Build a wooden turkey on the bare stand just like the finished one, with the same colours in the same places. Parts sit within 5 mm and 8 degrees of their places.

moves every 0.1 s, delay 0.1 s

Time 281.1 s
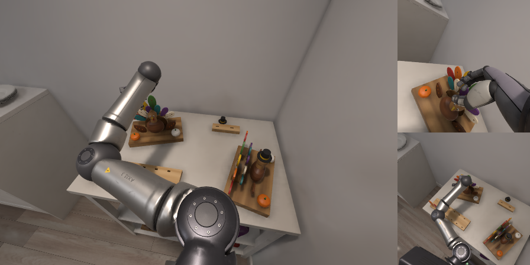C545 R435594384482598493451497587019t512524605i520555606m505555605r492534555e439577300 E422545

R455509448501521494500e488527437
R455509448501521494500e494524442
R454510448501521494500e499521448
R453510448500521494500e502515455
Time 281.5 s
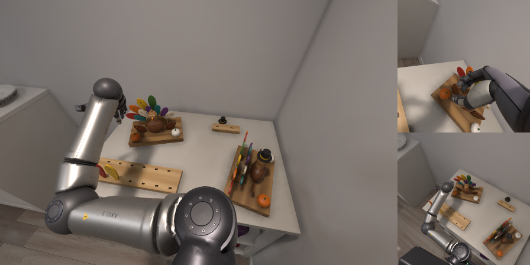C545 R421597368488599498471498596019t512524605i520555606m505555605r492534555e433586277 E422545

R454511449500520495500e504513463
R454512449500519495500e505515476
R455514450499517496500e506520489
R456518451499516496500e505517496
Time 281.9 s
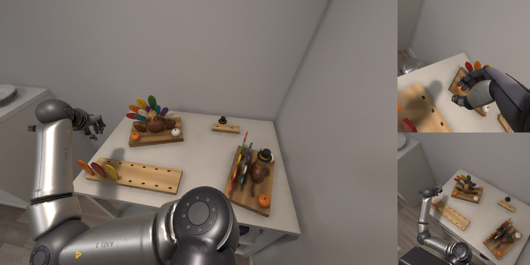C545 R403601348496600501498499600019t512524605i520555606m505555605r492534555e434591264 E422545

R465522460499513497500e504514500
R477526472499509498500e504512499
R489522486e504510499
R496514494
